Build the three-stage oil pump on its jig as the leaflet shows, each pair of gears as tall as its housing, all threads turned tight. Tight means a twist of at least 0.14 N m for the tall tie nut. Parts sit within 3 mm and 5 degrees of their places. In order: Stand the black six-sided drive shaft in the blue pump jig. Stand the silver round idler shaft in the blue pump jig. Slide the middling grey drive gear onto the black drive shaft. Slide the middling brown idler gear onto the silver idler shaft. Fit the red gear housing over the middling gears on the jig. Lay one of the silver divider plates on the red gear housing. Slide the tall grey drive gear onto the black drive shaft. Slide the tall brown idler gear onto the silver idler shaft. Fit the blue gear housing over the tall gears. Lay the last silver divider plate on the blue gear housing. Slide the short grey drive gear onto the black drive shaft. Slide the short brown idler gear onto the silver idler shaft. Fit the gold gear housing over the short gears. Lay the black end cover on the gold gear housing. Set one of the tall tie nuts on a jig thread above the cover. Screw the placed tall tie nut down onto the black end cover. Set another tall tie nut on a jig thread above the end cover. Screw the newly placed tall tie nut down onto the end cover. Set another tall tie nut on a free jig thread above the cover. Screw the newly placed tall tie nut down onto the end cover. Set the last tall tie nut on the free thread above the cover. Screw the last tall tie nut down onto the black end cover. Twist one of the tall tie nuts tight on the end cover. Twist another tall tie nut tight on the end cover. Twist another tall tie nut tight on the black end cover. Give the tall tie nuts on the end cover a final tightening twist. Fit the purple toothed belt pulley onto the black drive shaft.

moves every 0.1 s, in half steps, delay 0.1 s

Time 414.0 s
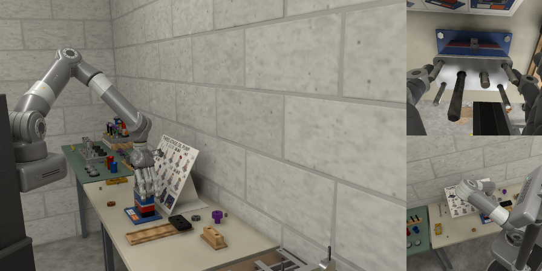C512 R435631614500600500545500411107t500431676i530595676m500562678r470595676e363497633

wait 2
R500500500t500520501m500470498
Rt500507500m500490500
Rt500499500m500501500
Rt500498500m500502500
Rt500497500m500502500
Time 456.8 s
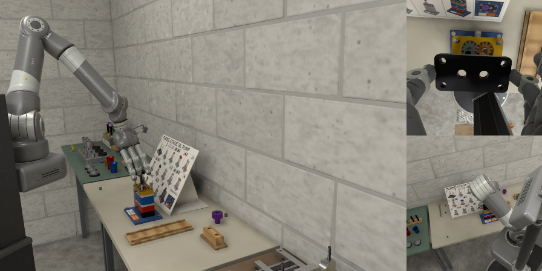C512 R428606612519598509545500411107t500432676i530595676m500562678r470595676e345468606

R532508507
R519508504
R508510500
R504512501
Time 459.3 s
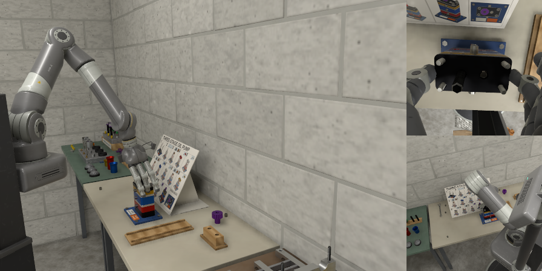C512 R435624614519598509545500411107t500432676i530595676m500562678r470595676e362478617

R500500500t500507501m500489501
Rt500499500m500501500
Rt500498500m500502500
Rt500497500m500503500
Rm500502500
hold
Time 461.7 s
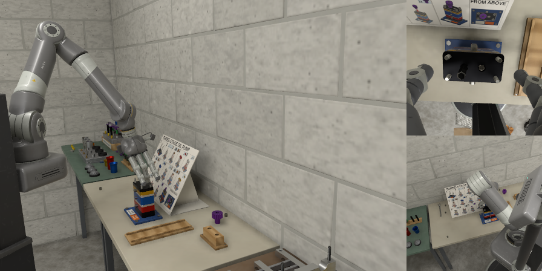C512 R435614614519598509545500411130t500423676i530623658m500576678r470624657e356473612

hold
hold
Rt500498499
hold
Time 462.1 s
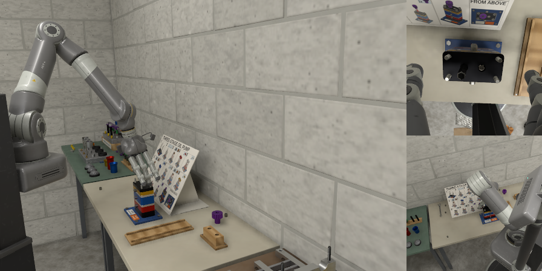C512 R435614614519598509545500411152t500408677i530623658m500591678r470624657e356473612

R500494500t500503500m500496500
R500470500t500511500m500488500
R501444498t500511500
R505438495500494502500t500510499m500490499e469480472
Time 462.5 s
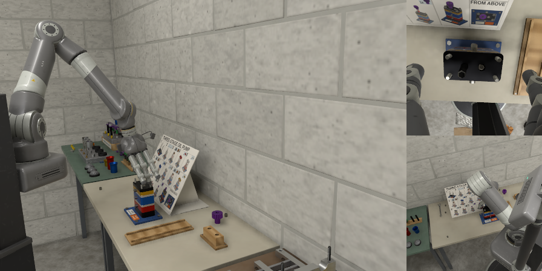C512 R435612614519598509545500411149t500412677i530623658m500585679r470624657e354472611

R512446491499486502500t500508499m500490499e485482473
R520466487499478502500t500507499m500489499
R526486481499472502500t500506500m500488500
R529500477497466503500t500507500m500487500
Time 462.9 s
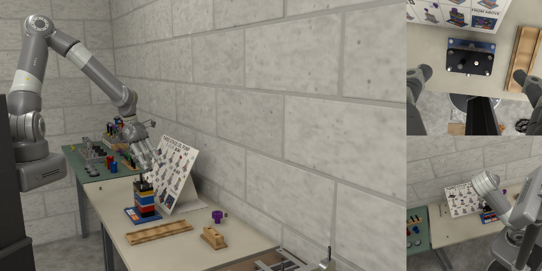C512 R437600612517598511554500416123t500424676i530623658m500570678r470624657e351467603

R529508477497464503500t500507500m500487501
R531510476497464503500t500508499m500488500
R531510474497464503500t500509500m500488500
R531510476498464500500t500509500m500488495
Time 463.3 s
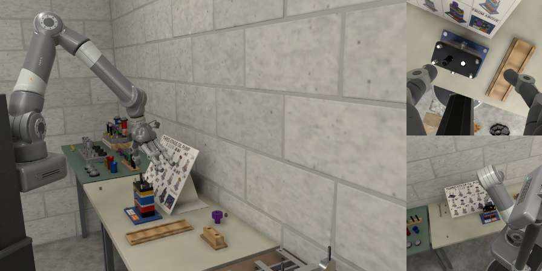C512 R444601607511599512575500434100t500432676i530623658m500555678r470624657e363467600

R529510477498464500500t500509500m500488489
R529508475496464501500t500510500m500487483
R531508476496464501500t500510500m500489487
R531510476496464501500t500510499m500490493
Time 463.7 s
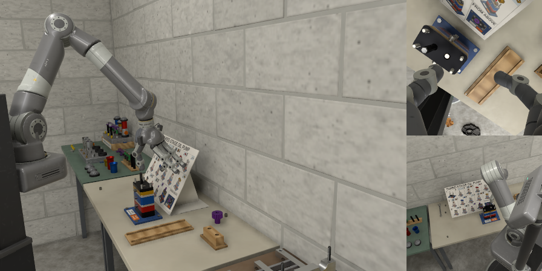C512 R450603601507599513591499458073t500442676i530623658m500538667r470624657e373468598

R529510477496464501500t500511493m500490498
R529510477496464501500t500512488m500494500
R529510477496464501500t500512484m500495500
R531510476498464499500t500512488m500497500
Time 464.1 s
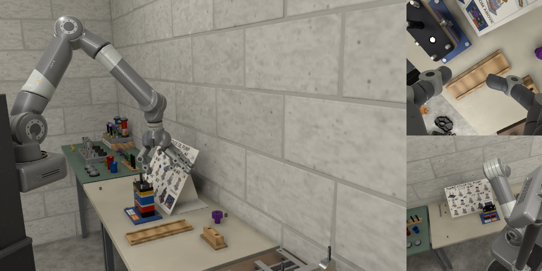C512 R457606596502599511599499485047t500456670i530623658m500526660r470624657e382471597

R531510476498466499500t500509493
R529510477496466499500t500507498
R529510477496464499500t500505500e528516497
R529510477498464499500t500505501e528514496
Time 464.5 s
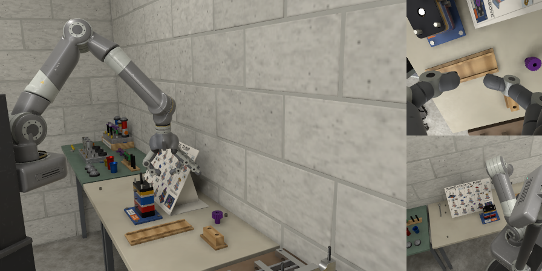C512 R464608591500600508599499514031t500469657i530623658m500523660r470624657e390474595

R529508477498464499500t500504500i500501499m500498499
R529508477497464497500t500505499i500499501m500495498r500498502
R529510477497464497500t500500499i500502498m500499500r500500499
R529510477497464497500t500502499i500500499m500497499r500499501
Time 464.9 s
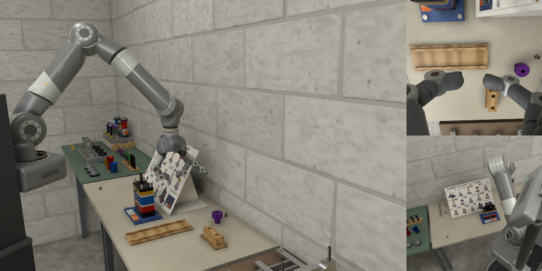C512 R470610585499600506591499541024t500474658i530623659m500521659r470624658e397477593

R529510477495464497500t500501500i500502498m500502501r500502498
R529510477497464497500t500501501i500504496
R529510477497464497500i500505496m500503501r500503497
R531508474497464497500i500505496r500503497
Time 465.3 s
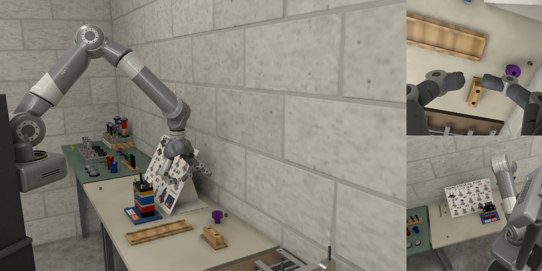C512 R477613580499600503575498566023t500475658i530621660m500521660r470623659e403480590

R529510477497464497500i500503497
R528512479499466496500
R529512485499464496500
R532516495499464496500i500503497
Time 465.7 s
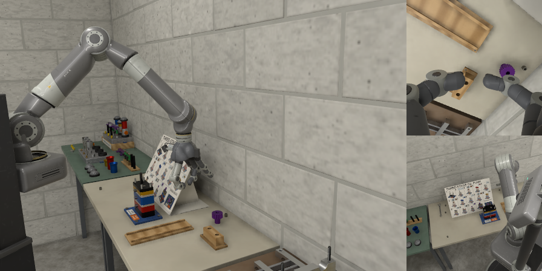C512 R483615575501600502557498582024t500475658i530623658m500522660r470622659e409482585

R534522504499464496500
R535530517499464496500i500504496
R535532527499464494500
R536534533501464494500
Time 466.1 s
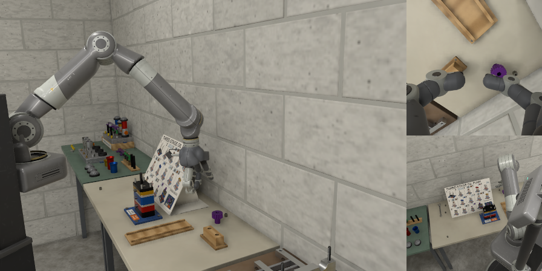C512 R492620575503600501528498596024t500475658i530622660m500523660r470622659e415487583

R536534533501464496500
R536534533501464496500e526534504
R536534533501466496500
R535534535501464496500
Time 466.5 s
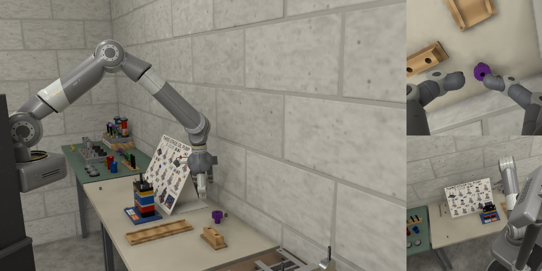C512 R500628583505600503499497600024t500475658i530622660m500523660r470622659e421494583

R536532531501464494500
R538534530503464493500
R536534533503464495500
R536534533503464495500
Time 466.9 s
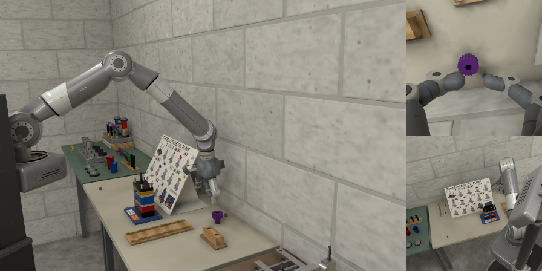C512 R508635590508600505471497596024t500475658i530622660m500523660r470622659e427503582

R534530529503466495500
R520518516501480498500
R507506504
hold
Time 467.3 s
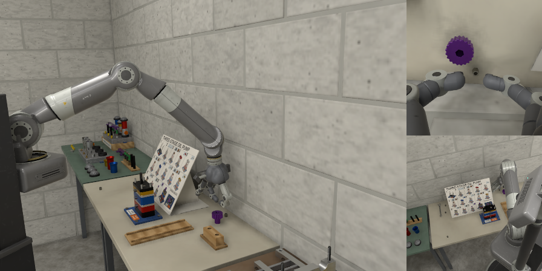C512 R515642596508599508450497587024t500475658i530622660m500523660r470622659e433512580

hold
hold
hold
R516514515501484498500
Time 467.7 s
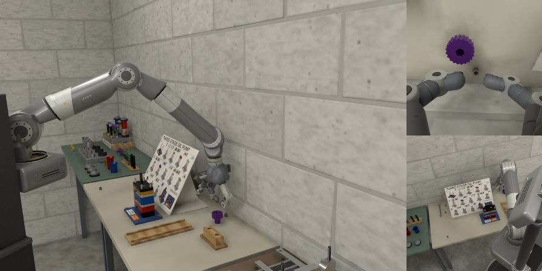C512 R515642596508599508450497587024t500475658i530622660m500523660r470622659e433512580

R531528528501468498500
R534532529501468498500
R528526524503474497500
R515514513501484498500
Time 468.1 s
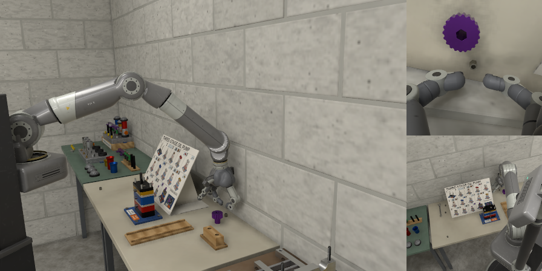C512 R521647602507599511433497575024t500475658i530622660m500523660r470622659e436520579

hold
hold
hold
R498514499502498500500
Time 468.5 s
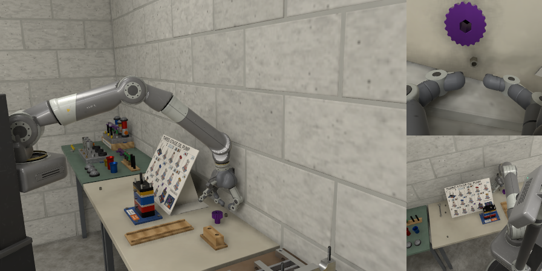C512 R522649602508599512430497571024t500475658i530622660m500523660r470622659e438524579

R496530499500494500500
R496536499500494500500
R496532501500496500500
R498528499500498500500
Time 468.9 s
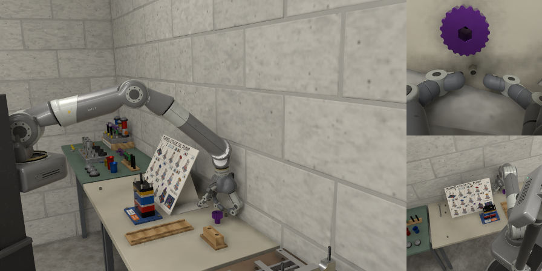C512 R522655602507599512427497569024t500475658i530622660m500523660r470622659e439527578

R500520500
R500512500
hold
Rt500504500i500503497m500496500r500502498
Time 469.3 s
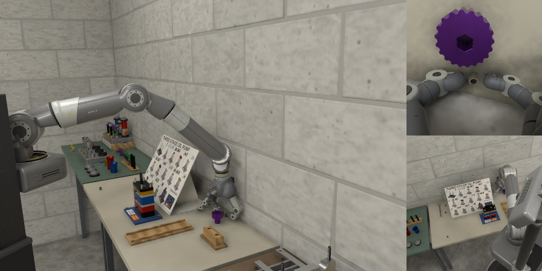C512 R521658602507599512427497568024t500476658i530622660m500523660r470622659e440530578

Rm500495500
Rt500504500m500495500
Rt500503500m500495500r500503497
Rt500503500m500495500
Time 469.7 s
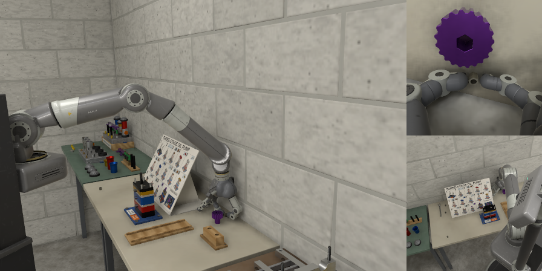C512 R521658602507599512427497568015t500479657i530621660m500518660r470621660e440530578

Rt500503500m500495500
Rt500500501m500499500
Rt500500499i500503497m500497498r500503497
Rt500502498i500499500m500494496r500499500
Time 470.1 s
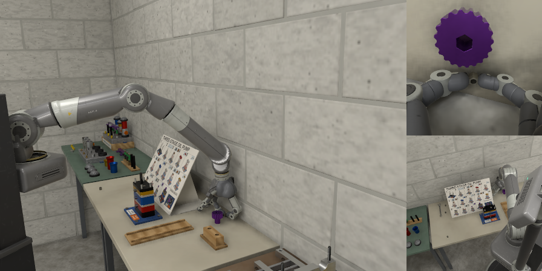C512 R521658602507599512427497568011t500481658i530621660m500515660r470621661e440530578

Rt500504497i500495504m500491495r500495504
R500500500i500493506r500494505
Rt500505498i500492506r500495504
Ri500492506m500492497r500496503
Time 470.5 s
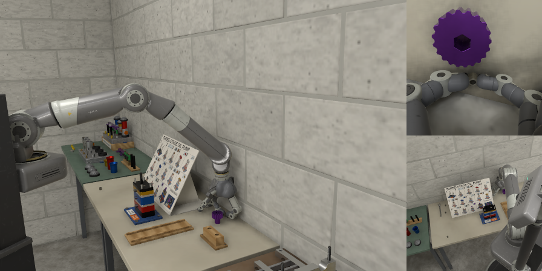C512 R521658603506599513427496568009t500481656i530617664m500513659r470613667e440530578

Ri500492506
Rt500505498r500497502
R501498498
R498476490
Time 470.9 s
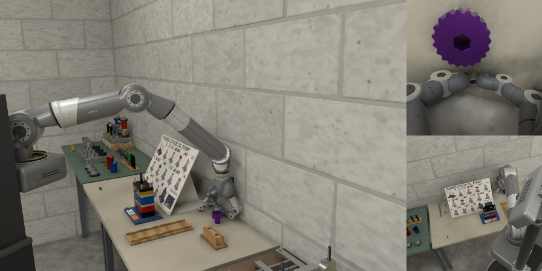C512 R521658603506599513427495568008t500481657i530616665m500513660r470609670e440530578

R493450481501498496500t500506498i500493505m500491495
R487426472505498495500r500499500e482422477
R482414465507500496500
R480412459506500499500t500505498r500497501
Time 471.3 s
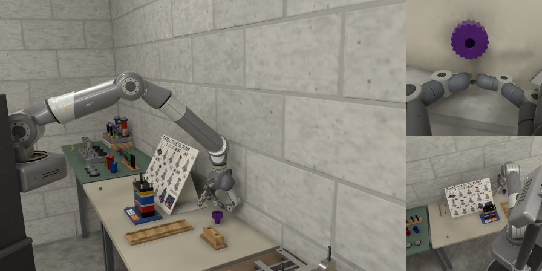C512 R519646598509598516426496568008t500482657i530608670m500513660r470607671e437519574

R478414458506500499500r500494503
R474418461506498499500r500493504
R469426464506496499500r500493504
R464438469504496499500
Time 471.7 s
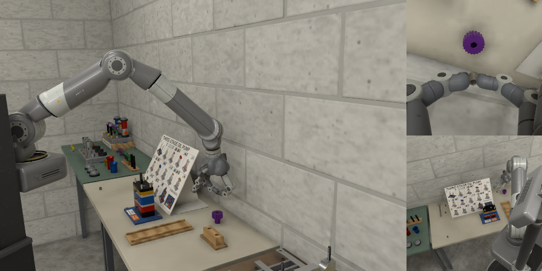C512 R514627589511597520426494567008t500482657i530608670m500513660r470601674e430501565

R459448475502494501500
R454456488502492501500
R449464500500492502500
R439472520499492504500e464462494
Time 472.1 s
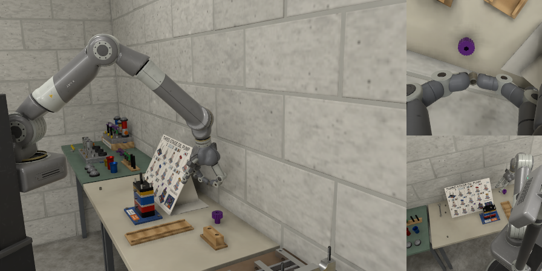C512 R504616585510597523423494563008t500482657i530608670m500513660r470598676e422488559

R431476539497492505500
R426480552497492505500
R424484563497492505500
R423486565495492505500
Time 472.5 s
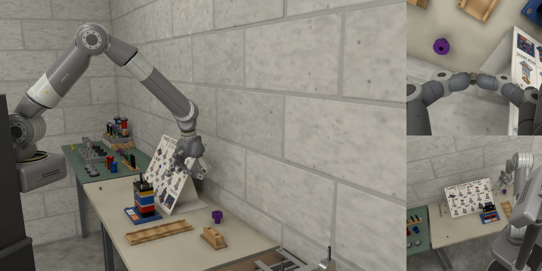C512 R488611594507597522419493558008t500482657i530608670m500513660r470598676e413479560

R423486565495494505500
R423484565495494505500
R422484563495492505500
R425490559495490505500
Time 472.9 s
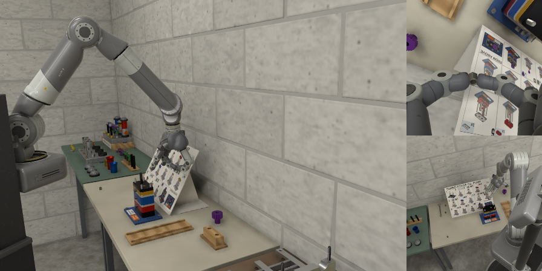C512 R471608609503598518416492554008t500482657i530608670m500513660r470598676e403473567

R428498552497490503500
R432506543499490502500
R436512534499490502500
R440518526498490500500
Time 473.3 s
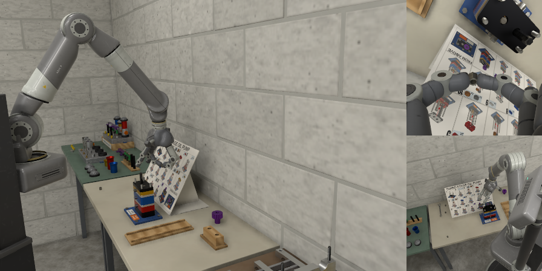C512 R455608619500599516413492548008t500482657i530608670m500513660r470598676e396469572

R442524524498488500500
R443526522498488500500
R443524520498490499500
R449520518500490498500
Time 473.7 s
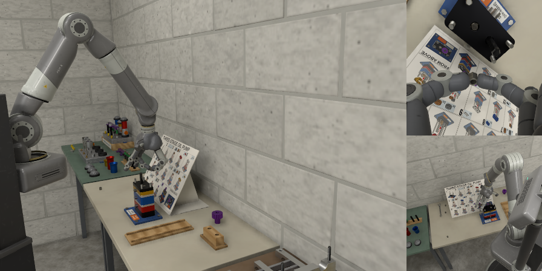C512 R442613624499599514409493540008t500482657i530608670m500513660r470598676e394468576

R457518516500490500500
R475510508
hold
hold
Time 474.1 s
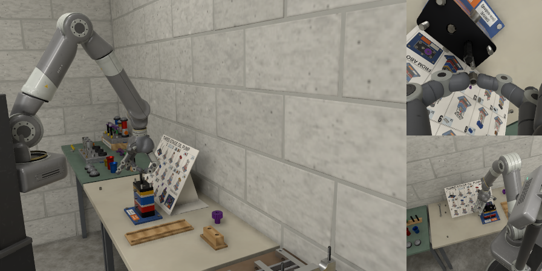C512 R434616627499599513407494536008t500482657i530608670m500513660r470598676e392468578

R500500500
hold
hold
R500510500
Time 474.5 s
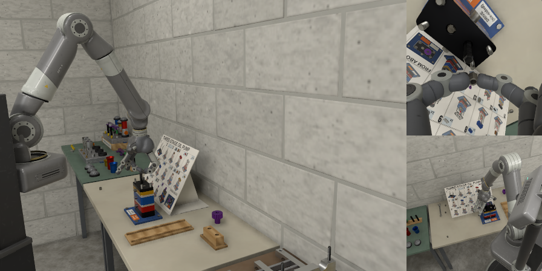C512 R434616627498599514407494536008t500482657i530608670m500513660r470598676e392468578

R500520498
R500522500
R500516500
R498512500
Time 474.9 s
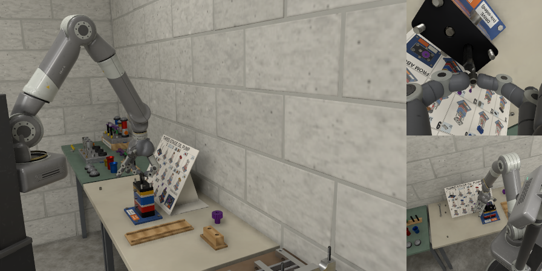C512 R434620627498599513407494536008t500482657i530608670m500513660r470598676e394470579

R498510499
hold
hold
hold
R500508500
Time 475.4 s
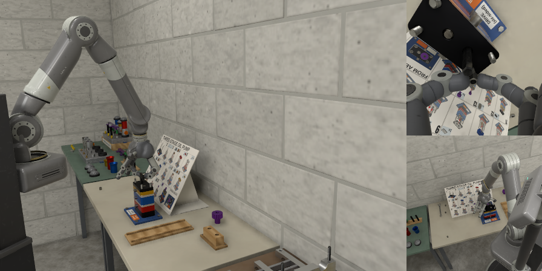C512 R434622627498599514407494536008t500482657i530608670m500513660r470598676e396471580

R500514500t500504499m500493496
Rt500501500m500497499
R500502500t500499500m500501500
Rt500498500m500502500
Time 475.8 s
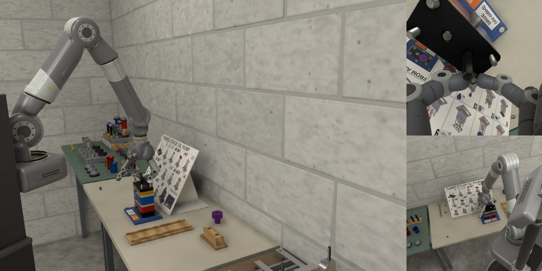C512 R434624627498599513407493536008t500482657i530608670m500513660r470597676e397472581

Rt500497500m500503500
Rt500497500m500503500
R500500500
Rt500499500i500507495m500503500r500512493
